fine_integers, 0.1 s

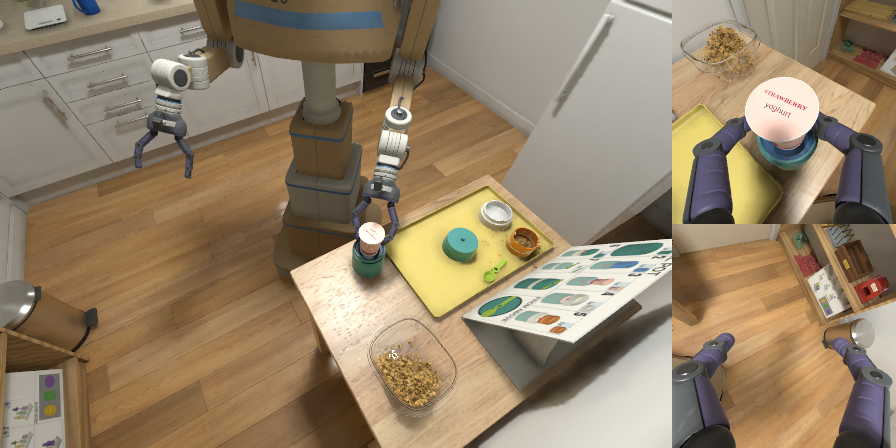R 380 -340 208, 61 -13 -78, 19 -93 31, 106, tips 0 -62 146, 0 61 147. L 433 239 136, 81 -5 -58, -8 -100 -4, 48, tips 0 33 146, 0 -32 146. Base. Camera 871 262 805, -56 -15 -82, -23 97 -2
37992,-34002,20758,27317,4112,9053,10625,0,-6175,14610,0,6110,14655,43315,23908,13595,27842,-1438,14363,4785,0,3272,14570,0,-3173,14620,0,0,0

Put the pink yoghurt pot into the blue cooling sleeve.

37962,-34009,20760,27316,4112,9048,10614,0,-6147,14553,0,6118,14701,43302,23877,13120,27884,-1474,14365,3261,0,2283,14369,0,-1766,14316,3,-1,0
